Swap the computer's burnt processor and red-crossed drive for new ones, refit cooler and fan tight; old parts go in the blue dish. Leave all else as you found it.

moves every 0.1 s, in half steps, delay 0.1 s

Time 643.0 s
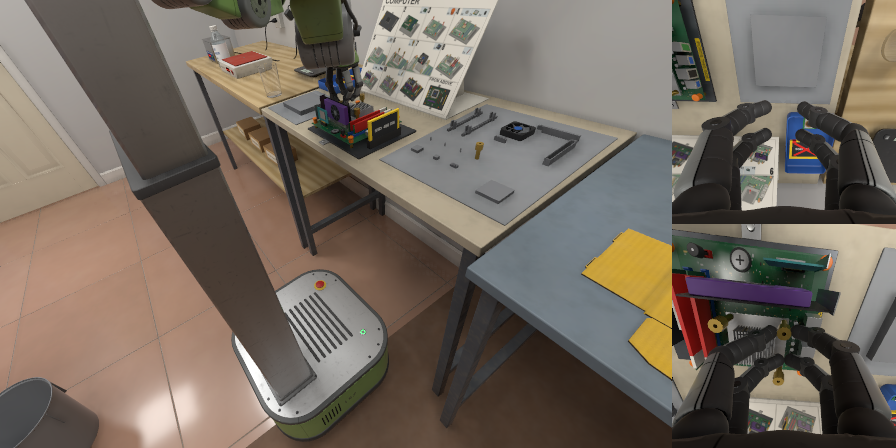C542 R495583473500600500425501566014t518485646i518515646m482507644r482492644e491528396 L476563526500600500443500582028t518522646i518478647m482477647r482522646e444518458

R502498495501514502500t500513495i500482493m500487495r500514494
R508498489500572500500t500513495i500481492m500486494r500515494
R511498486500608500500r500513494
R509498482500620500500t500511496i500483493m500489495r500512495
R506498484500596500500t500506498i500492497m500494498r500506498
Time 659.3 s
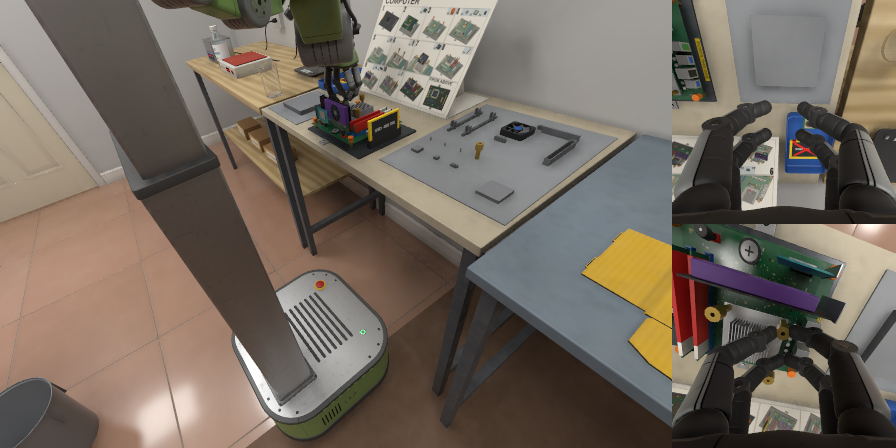C542 R495583473500600500428500569010t518486645i518512645m482506643r482494644e492528396 L476563526500600500443500582028t518522646i518478647m482477647r482522646e444518458

R506498484500594500500t500506498i500491497m500493497r500507497
R502498490500546500500t500499500i500499500m500500501r500500501
R499500498500486500500i500501500m500501500r500499500
R494500507500426500500t500498500i500501500m500502500r500499500
R493498512500392500500t500501500i500499499m500499499r500501499
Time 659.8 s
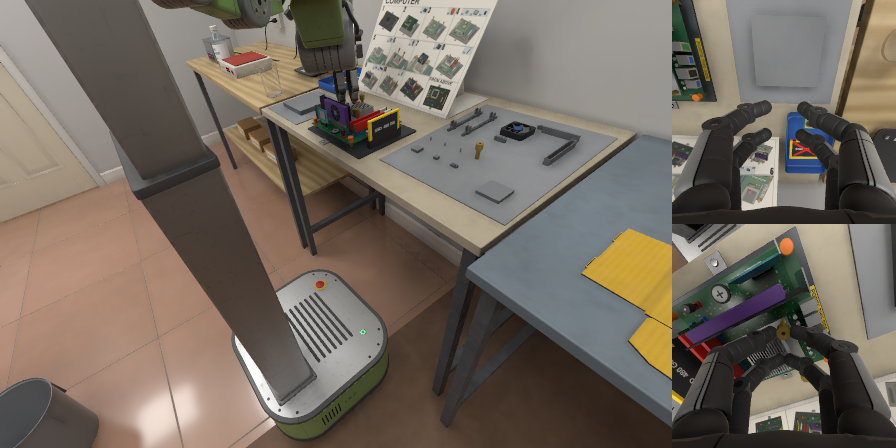C542 R497583470500600500477500597013t518485646i518514646m482507644r482493645e492530394 L476563526500600500443500582028t518522646i518478647m482477647r482522646e444518458

R488498512500380500500t500500499m500499499r500501499
R488498508500406500500t500500501i500501500m500505502r500495502
R495498503500452500500t500503499i500494498m500499500r500502499
R502498495500514500500t500508497i500487495m500491496r500510496
R508498489502574499500t500512495i500482492m500484492r500517492
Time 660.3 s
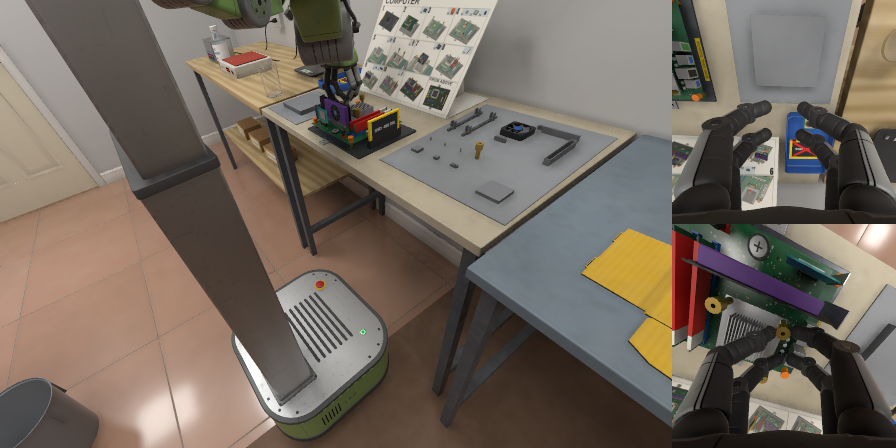C542 R494583473500600500413500550013t518485646i518514646m482510645r482491645e491527396 L476563526500600500443500582028t518522646i518478647m482477647r482522646e444518458

R511498486502610499500i500483493m500486494
R511498481500620500500r500513494
R506498484500594500500t500505498i500492497m500493497r500507497
R502498490500546500500t500499500i500499500m500500499r500501500
R499498498500484500500t500499500i500501500m500501500r500499500
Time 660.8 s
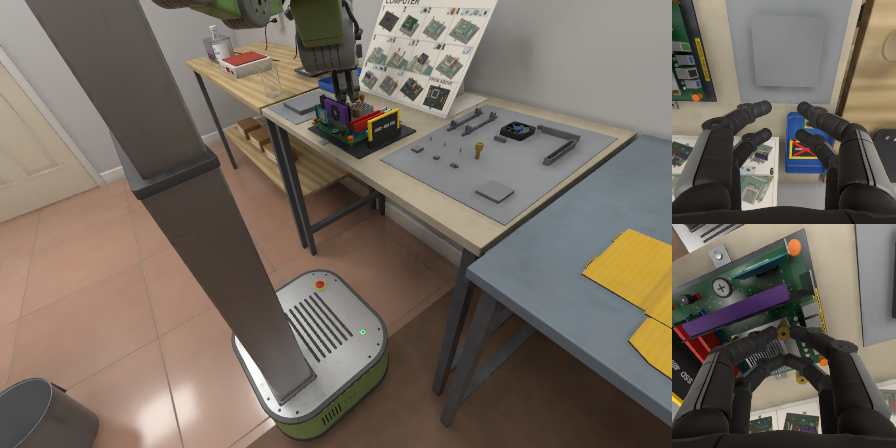C542 R497583470500600500478500598010t518487645i518513645m482506644r482495644e492530394 L476563526500600500443500582028t518522646i518478647m482477647r482522646e444518458

R496498506500426500500t500499500i500502500m500502500r500498500
R493498512500392500500t500500499i500499499m500499499r500500499
R488498512500380500500
R488498508500406500500t501502502i500501501m500504503r500494503
R495498503500454500500t501501502i500502501
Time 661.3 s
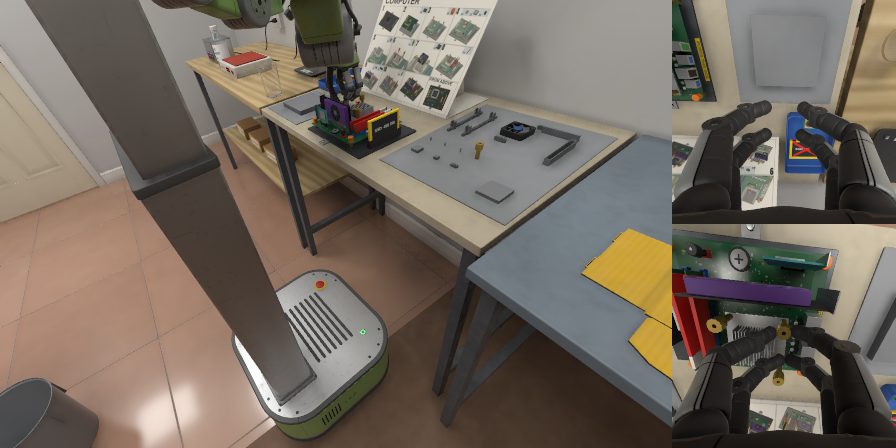C542 R495583473500600500425500567014t518485645i518515646m482508644r482493644e492528396 L476563526500600500443500582028t518522646i518478647m482477647r482522646e444518458

Rt500498501i500501501m500504502r500496502
Rt500502498i500493498m500495498r500506498
Rt500510496i500483494m500486494r500514494
Rt500514494i500480491m500480491r500520490
Rt500512495i500481492m500485493r500516493
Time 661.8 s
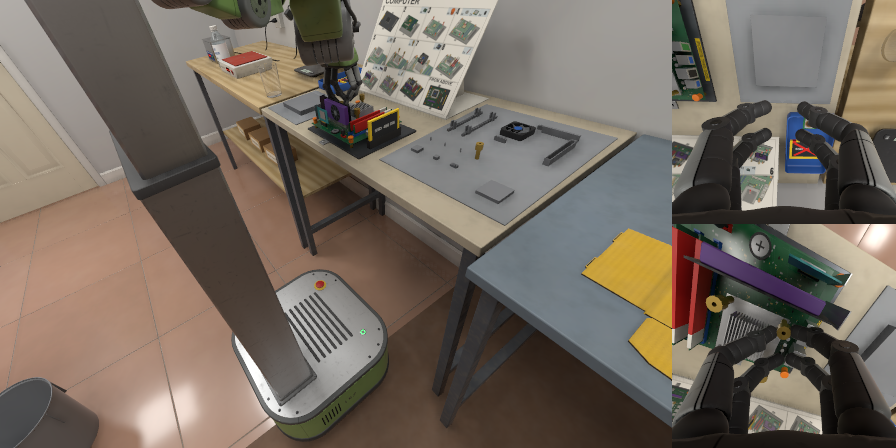C542 R495583473500600500413500550011t518487645i518513646m482507644r482494644e491527396 L476563526500600500443500582028t518522646i518478647m482477647r482522646e444518458

R502498495502526499500i500482492r500515493
R508498489502572499500t500511496i500483493m500487494r500514494
R510498484500608500500t500510496i500484493m500488494r500512494
R509498481500620500500i500485494m500489495r500511495
R504498485500594500500t500505498i500492497m500494497r500506497
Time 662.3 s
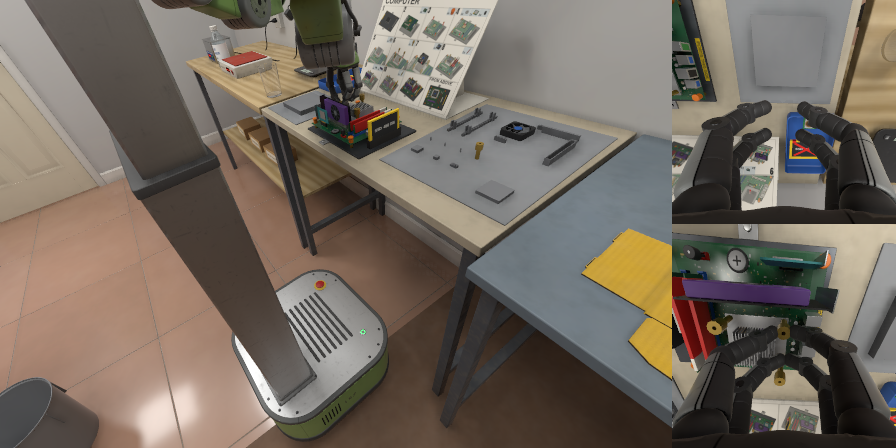C542 R496583472500600500444500583010t518487646i518513646m482506644r482495644e492528395 L476563526500600500443500582028t518522646i518478647m482477647r482522646e444518458

R500498491500546500500t500500499i500499500m500499500r500501500
R498498501500484500500t500499500i500501500m500501500r500499500
R495500509500426500500t500499500i500502500m500501500r500499500
R493500512500392500500i500500499
R488498512500380500500i500500499r500499500
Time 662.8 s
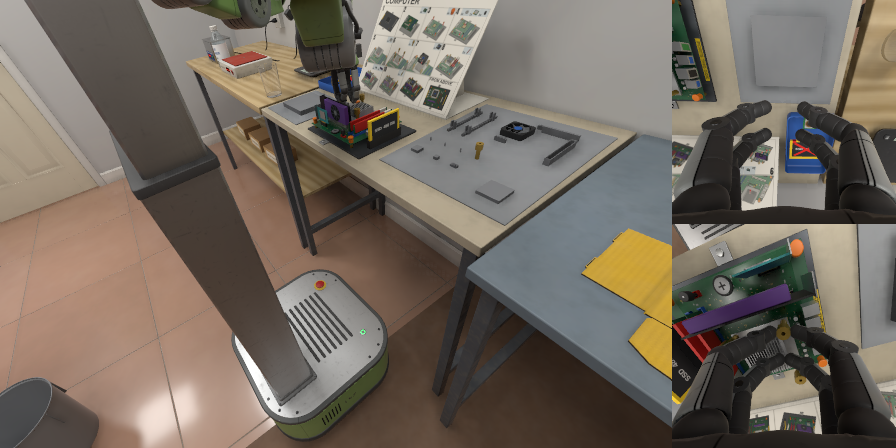C542 R496583471500600500460500592014t518485646i518515646m482508645r482493645e492529394 L476563526500600500443500582028t518522646i518478647m482477647r482522646e444518458

R488498508501406502500t500502500i500495499m500498500r500502500
R495498503501454502500t500508497i500488496m500491496r500509496
R502498495500514500500t500513495i500482493m500485493r500516492
R508498489500572500500i500483492m500485492r500515492
R510498484500608500500i500483493m500486493
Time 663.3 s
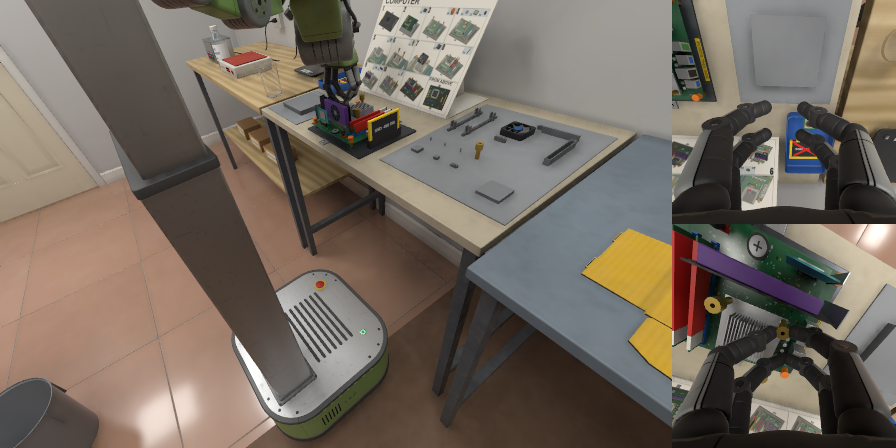C542 R495583473500600500417500555010t518486646i518512645m482506644r482495644e491527396 L476563526500600500443500582028t518522646i518478647m482477647r482522646e444518458

R509498481500620500500i500484494m500487494r500514494
R506498484500594500500t500506498i500492497m500493497r500507497
R502498490500548500500t500499500i500500499m500499500r500501500
R497498499500486500500i500501500m500501500r500499500
R494498507500426500500t500498500i500501500m500501500r500498500
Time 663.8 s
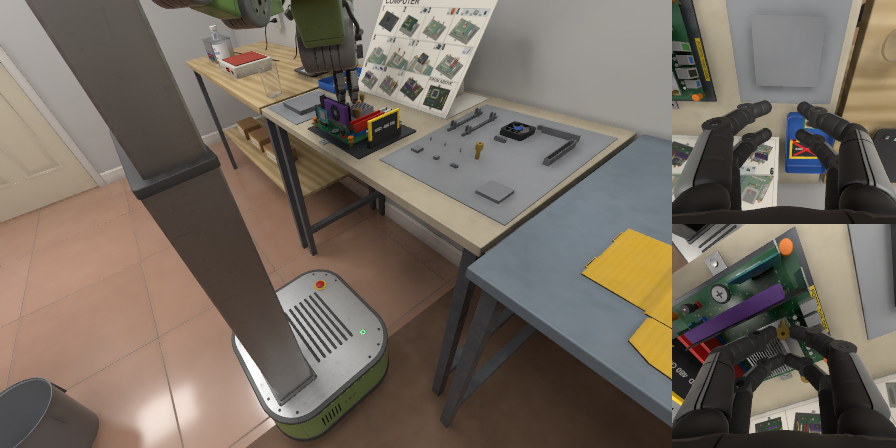C542 R497583470500600500483500599011t518486646i518513646m482507645r482495645e492530394 L476563526500600500443500582028t518522646i518478647m482477647r482522646e444518458

R493498512500390500500t500500499i500499499m500499499r500500499
R488498512502380499500t500500499i500499499m500500499r500500499
R490500507502406499500t500499500i500501500m500503501r500497501
R495498503500454500500t500504499i500494498m500496499r500504499
R502498495500516500500t500510497i500486495m500488495r500512495
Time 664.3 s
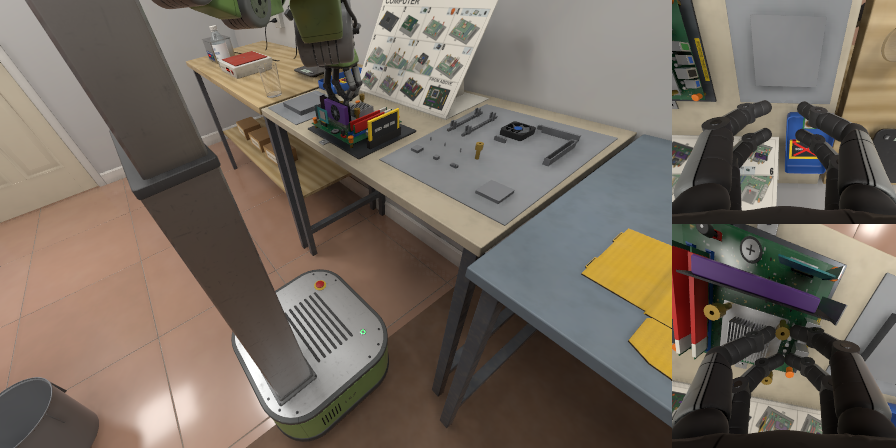C542 R495583473500600500416500554014t518484645i518514645m482509645r482492645e491528396 L476563526500600500443500582028t518522646i518478647m482477647r482522646e444518458

R508498489500574500500t500512495i500482492m500484492r500517492
R510498484500608500500i500484493
R509498481500618500500t501511496i500483493m500485493
R506498484500594500500t500506498i500491497m500493497r500507497
R502498490500548500500t500499500i500499500m500500501r500500501
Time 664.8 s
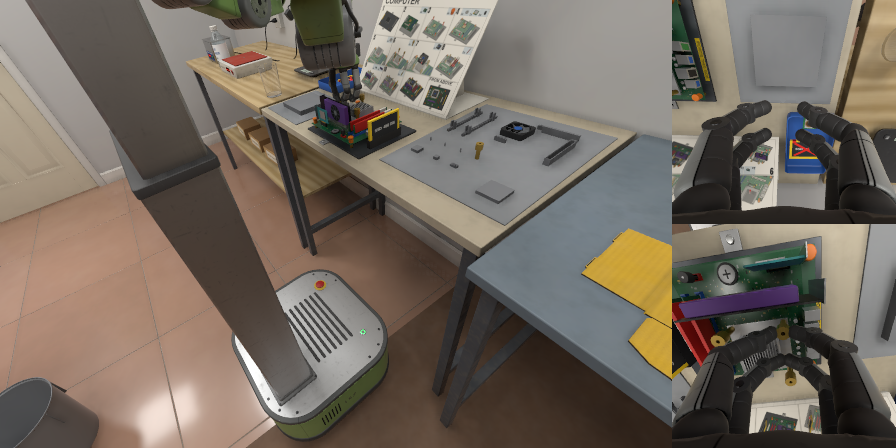C542 R496583471500600500463500593010t518487645i518512645m482506644r482495644e492529394 L476563526500600500443500582028t518522646i518478647m482477647r482522646e444518458

R497498499500486500500i500501500m500501500r500499500
R494500507500426500500t500498500i500501500m500501500r500498500
R493500512500392500500t500501500i500499499m500499499r500501499
R488498512500380500500t500500499i500499499m500500499r500501499
R490498507500406500500t501499500i500500501m500502501r500498501
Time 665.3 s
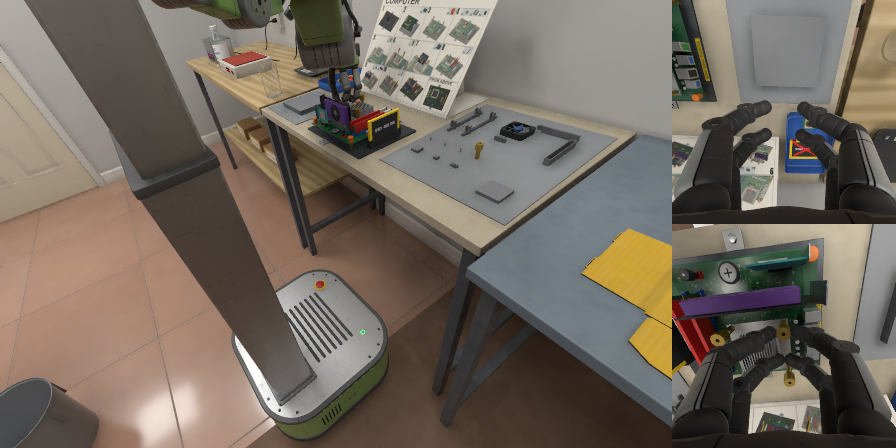C542 R496583472500600500442500581014t518484646i518515646m482508645r482493645e492528395 L476563526500600500443500582028t518522646i518478647m482477647r482522646e444518458

R495498503502454499500t501504499i500493498m500495499r500505498
R502498495502514499500t500509497i500486495m500488495r500510495
R508498489500572500500t500512496i500482492m500484492r500516492
R510498484500608500500
R509498482500620500500m500485493r500515493
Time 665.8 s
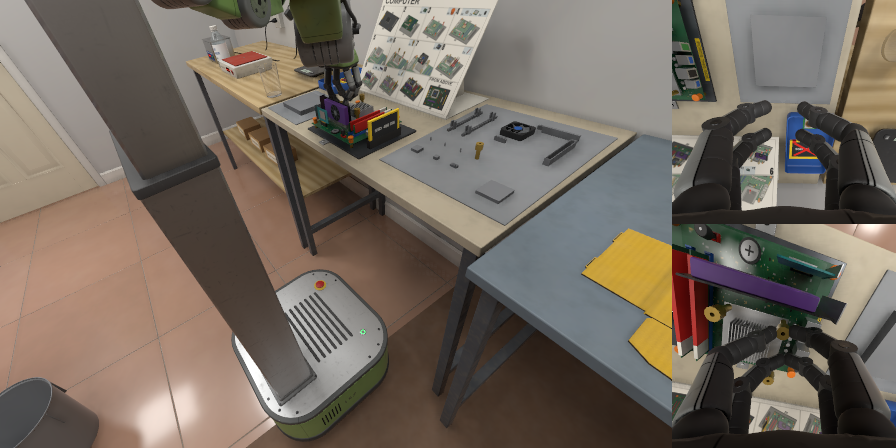C542 R495583473500600500427500569010t518486645i518512645m482506644r482495644e491528396 L476563526500600500443500582028t518522646i518478647m482477647r482522646e444518458

R506498484500594500500t500505498i500491497m500492497r500507497
R502498490500546500500t500500499i500500501m500499500r500499500
R497498499500486500500t500499500i500501500m500501500r500499500
R494498507500428500500t500498500i500501500m500502500r500499500
R493498512500392500500t500501500i500499499m500500499r500501499
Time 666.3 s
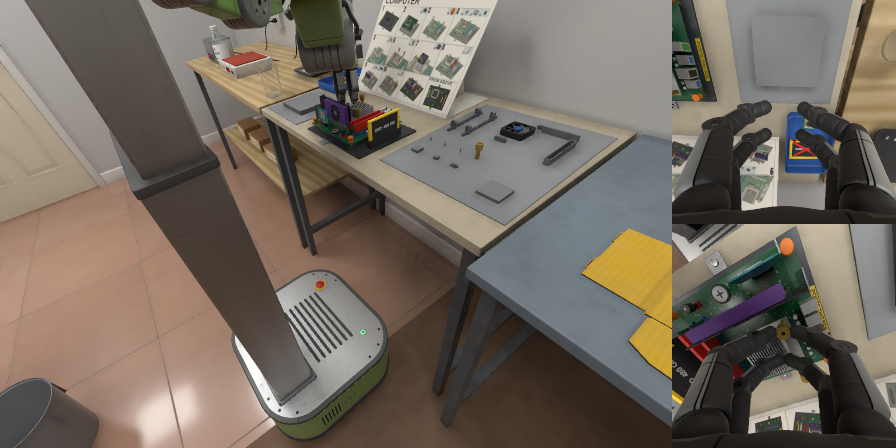C542 R497583471500600500477500597013t518485645i518514646m482507645r482493645e492529394 L476563526500600500443500582028t518522646i518478647m482477647r482522646e444518458

R488498512500380500500t500501500i500499499r500500499
R488500508500406500500t500498501i500499500m500503502r500497502
R495498503502454499500t500503499i500492498m500496499r500504499
Rt500509496i500485494m500488495r500512495
Rt500512495i500482492m500483492r500517492
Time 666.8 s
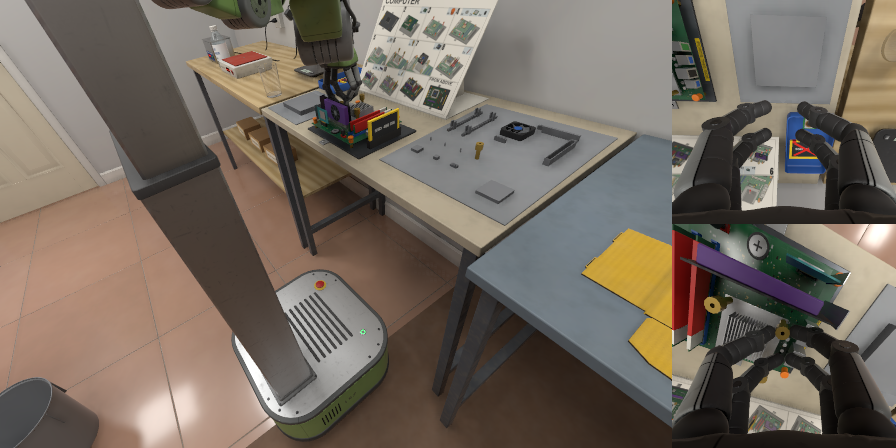C542 R494583474500600500414500550013t518484646i518513646m482508645r482492645e491527396 L476563526500600500443500582028t518522646i518478647m482477647r482522646e444518458

hold
Rt500511496i500482492
hold
R504498494501526502500
R510498489501572502500
R512498483498608501500
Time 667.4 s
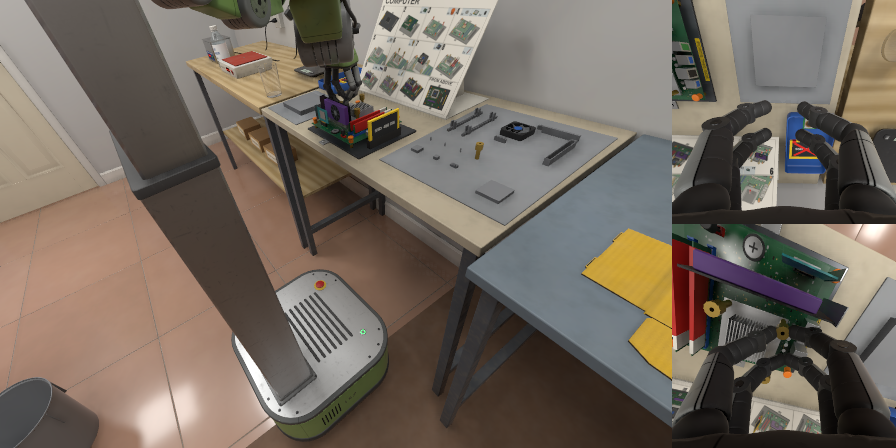C542 R495583473500600501421500562010t518486645i518512646m482506644r482495644e491528396 L476563526500600500443500582028t518522646i518478647m482477647r482522646e444518458

R510498480498620501500
R506498484500594500500t500505498i500490496m500492497r500507497
R502498490500546500500t500499500i500499500m500499500r500501500
R499498498500484500500i500501500m500501500r500499500
R496500506500426500500t500499500i500501500m500501500r500499500
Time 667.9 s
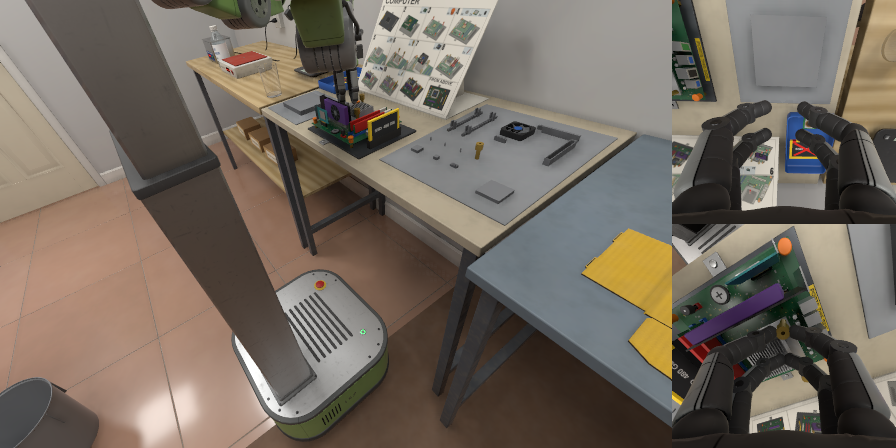C542 R497583470500600500482500598012t518485646i518513646m482507645r482494645e492530393 L476563526500600500443500582028t518522646i518478647m482477647r482522646e444518458

R492500511500392500500i500499499m500500499r500500499
R488498512500380500500i500499499m500500499
R488498508500404500500t500503501i500499500m500505502r500495502
R495498503502454499500t500503500i500493498m500496500r500503500
R502498495502516499500t500507497i500486495m500488496r500511496
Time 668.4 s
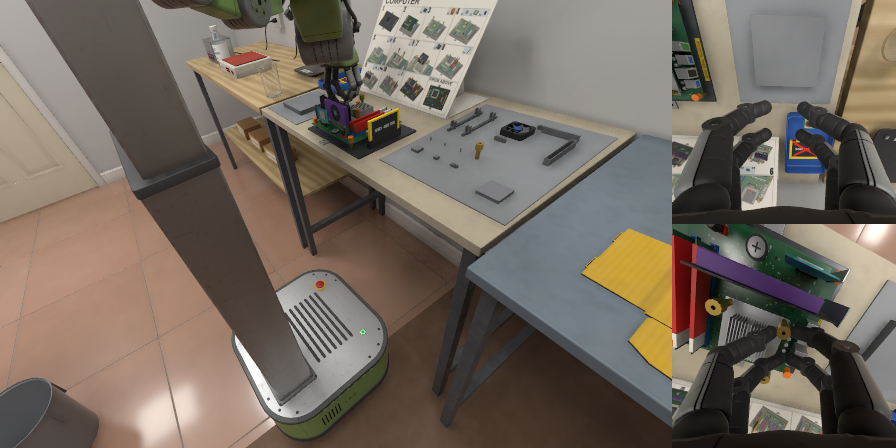C542 R495583473500600500414500551013t518486646i518515646m482510646r482491645e491527396 L476563526500600500443500582028t518522646i518478647m482477647r482522646e444518458

R507498488500572500500t500511495i500481492m500482492r500517492
R510498484500608500500t500508496i500485494m500488494r500512494
R509498482500620500500m500489495r500511495
R506498484500594500500t500504499i500493498m500494498r500506498
R502498490500546500500t500501500i500501500m500499500r500500501
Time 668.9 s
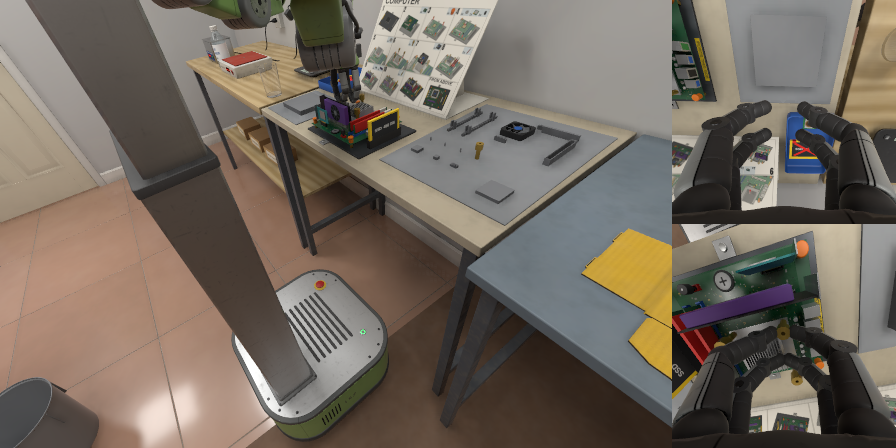C542 R497583471500600500472500596010t518487646i518513646m482506645r482494645e492529394 L476563526500600500443500582028t518522646i518478647m482477647r482522646e444518458

R499498498500486500500t500499500i500501500m500501500r500499500
R497498508500428500500i500502499m500501499r500499499
R493498512500392500500t500500499i500499499m500499499r500501499
R488498512500380500500t500500499i500499500m500500499r500500499
R488498508500406500500t501503499i500494498m500496499r500504499
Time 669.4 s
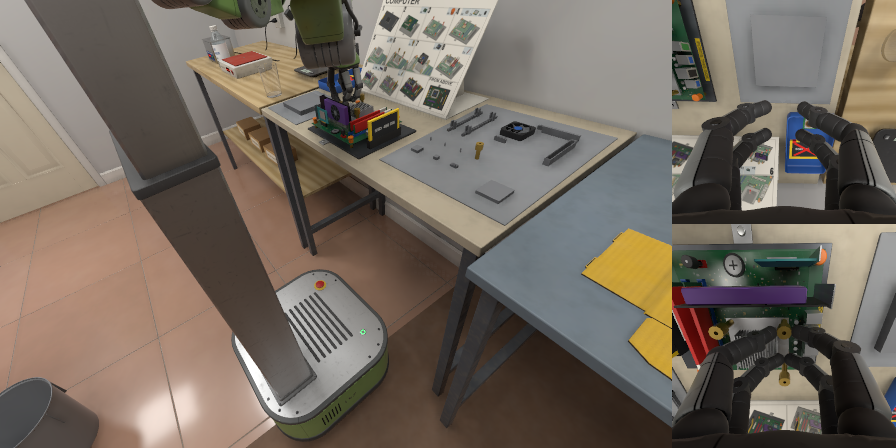C542 R496583472500600500433500575014t518485645i518516646m482507645r482493645e492528395 L476563526500600500443500582028t518522646i518478647m482477647r482522646e444518458

R495498503502454499500t501508498i500487495m500489496r500511496
R502498495500514500500t500512496i500481492m500483492r500516492
R507498488500572500500
R510498484500608500500
R509498481500620500500i500484493m500486493r500514493
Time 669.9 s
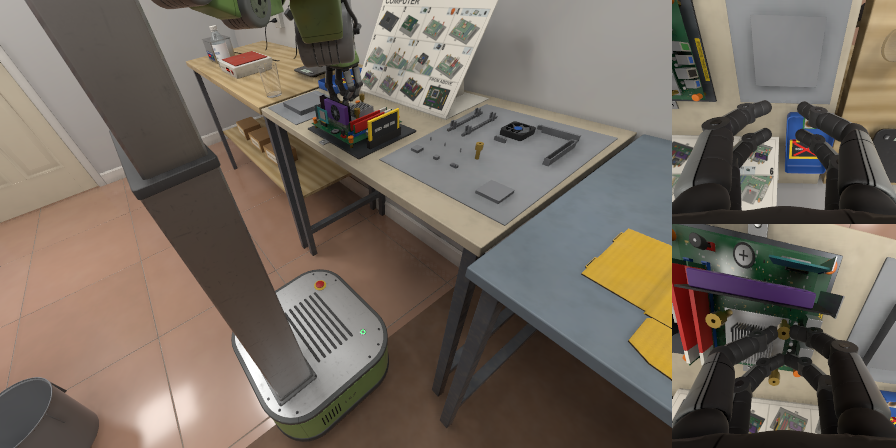C542 R496583472500600500435500576010t518487645i518513645m482505645r482495644e492528396 L476563526500600500443500582028t518522646i518478647m482477647r482522646e444518458

R506498484500594500500t500505498i500492497m500493497r500507497
R502498490500546500500t501500500i500499500m500499500r500501500
R498498501500486500500t500499500i500501500m500501500r500499500
R495500509500426500500t500498500i500501500m500501500r500499500
R493500512502390499500t500500499i500499499m500500499r500500499
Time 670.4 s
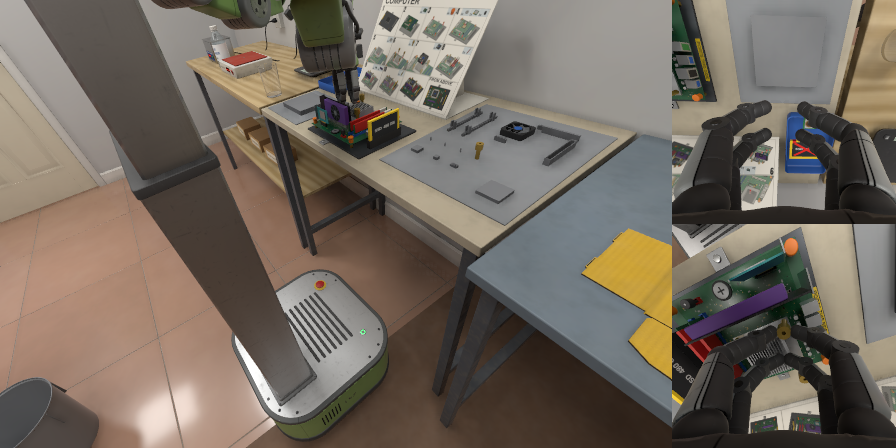C542 R497583471500600500470500595013t518486646i518515646m482507645r482493645e492529394 L476563526500600500443500582028t518522646i518478647m482477647r482522646e444518458

R488498512503380501500t500500499i500500499
R488498508500406500500t500501500i500497499m500499500r500501500
R495496503500454500500t500506499i500490497m500492497r500508497
R502498495500516500500t500511496i500483493m500485493r500515493
R509500487500574500500t500512495i500483493m500484492r500516492
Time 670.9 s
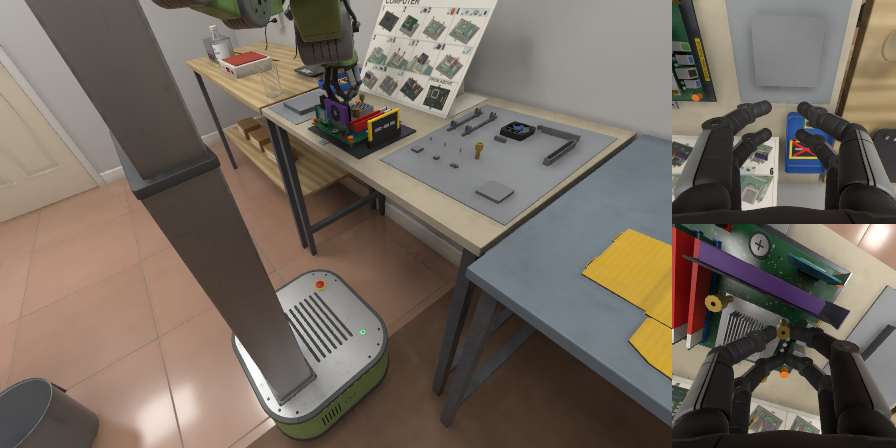C542 R495583473500600500414500551011t518486645i518513645m482506645r482494645e491527396 L476563526500600500443500582028t518522646i518478647m482477647r482522646e444518458

R510500484500608500500i500483492m500484492
R509498481500620500500i500483493
R506498484500594500500t500505498i500491497m500492497r500508497
R502498490500546500500t501500500i500500501m500501500r500501500
R497498499500486500500t500499500i500501500r500499500
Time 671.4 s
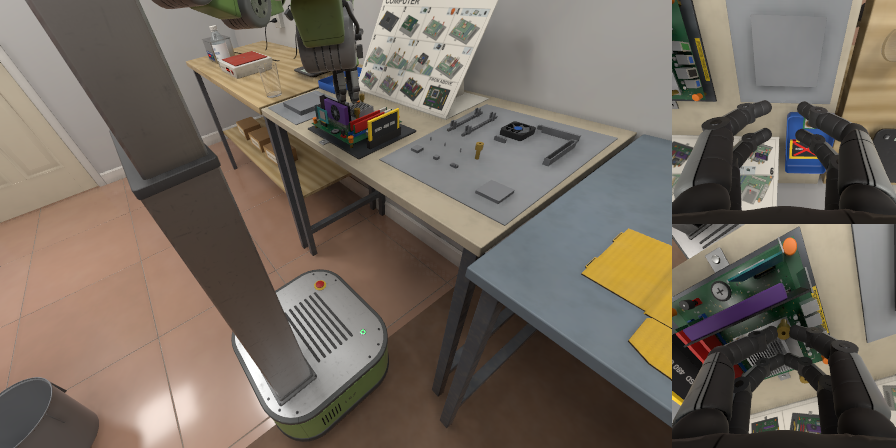C542 R497583470500600500482500598011t518487645i518513645m482506645r482494645e492529394 L476563526500600500443500582028t518522646i518478647m482477647r482522646e444518458

R495500509500428500500t500499500i500501500m500501500r500499500
R493500512500390500500t500500499i500499499m500499499r500500499
R488498512500380500500i500500499m500500499r500500499
R488498508502406499500t500503499i500494498m500496499r500503499
R495498503502454499500t500507498i500487496m500489496r500510496
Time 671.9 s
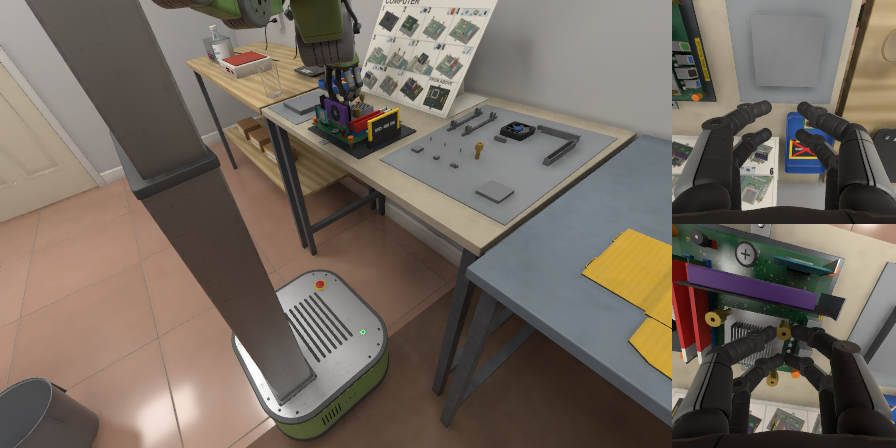C542 R495583473500600500420500560014t518485645i518515645m482507645r482493644e492528396 L476563526500600500443500582028t518522646i518478647m482477647r482522646e444518458

Rt500512496i500482493m500484493r500516493
hold
Rr500515493
Ri500483493m500485493
hold
R504498494500526500500
R508498489500572500500
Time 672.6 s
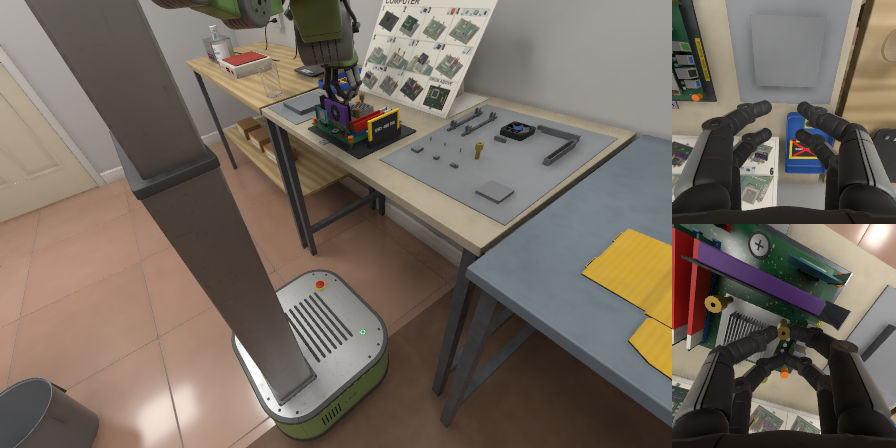C542 R495583473500600500414500550010t519487645i518513645m482505645r482494644e491527396 L476563526500600500443500582028t518522646i518478647m482477647r482522646e444518458

R510498484500606500500
R509498481500618500500t500509496i500485493m500487493r500513493
R506498484500594500500t500505498i500492497m500493497r500507497
R502498490500548500500t501500500i500499500m500499500r500501500
R499498498500486500500t500499500i500501500m500501500r500499500
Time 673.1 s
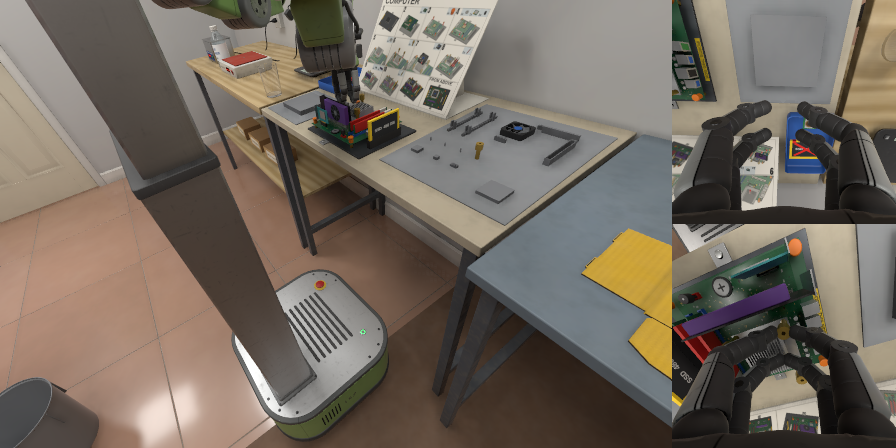C542 R497583470500600500478500598010t518487645i518513646m482505645r482494645e492529394 L476563526500600500443500582028t518522646i518478647m482477647r482522646e444518458

R495498509500426500500t500499500i500501500m500501500r500499500
R491500513500390500500i500499499m500500499r500500499
R488500512501380502500t500499500i500500499
R490498507501406502500t500503499i500494498m500496498r500503499
R495496503502454499500t500508497i500487495m500489495r500511496
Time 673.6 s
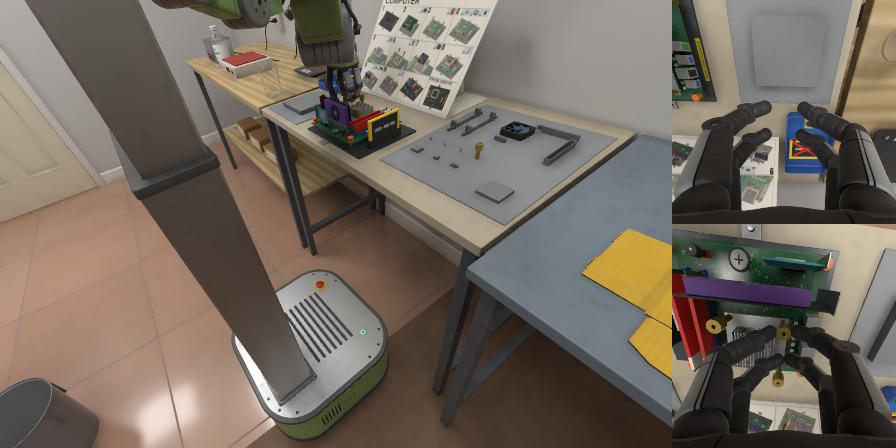C542 R495583473500600500425500566014t519485646i518515646m482507645r482492645e492528396 L476563526500600500443500582028t518522646i518478647m482477647r482522646e444518458

R502498495502514499500t500512495i500481492m500483492r500516492
R507498488500572500500t500511496r500515493
R512498483500608500500i500483493r500515493
R509498481500620500500
R506498484500596500500t500505498i500491497m500492497r500508497
